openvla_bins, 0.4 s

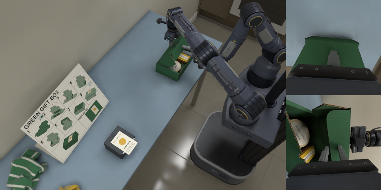R 242 -270 1503, -85 -38 38, -10 -58 -81, 31. L 168 -306 1526, 0 52 85, 52 -72 45, 0. Base. Camera 1284, 0 -53 -85

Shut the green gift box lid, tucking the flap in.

129 130 129 103 162 107 42 132 131 129 128 128 128 8 128 128 128
